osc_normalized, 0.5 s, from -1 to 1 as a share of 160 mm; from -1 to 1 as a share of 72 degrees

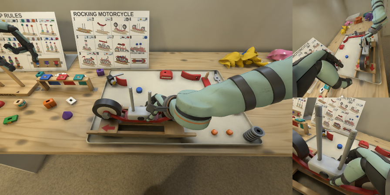R 493 -7 86, -2 50 -87, 100 -7 -6, 45, tips 11 10 106, 21 66 106, 3 67 105. L 500 299 286, -25 -24 -94, -71 71 0, 22, tips 13 -15 104, 12 -63 105, 6 -36 62. Base. Head 0 31. Camera 245 2 450, 66 0 -75, 0 -100 0

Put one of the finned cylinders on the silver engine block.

[0.002, -0.006, 0.126, 0.000, 0.000, 0.000, -0.46, 0.004, -0.023, -0.010, -0.022, 0.037, -0.006, 0.006, 0.034, 0.001, 0.000, 0.000, 0.000, 0.000, 0.000, 0.000, 0.44, 0.000, 0.000, 0.000, 0.000, 0.000, 0.000, 0.000, 0.000, 0.000, 0.000, 0.000, 0.000, 0.000, 0.000]
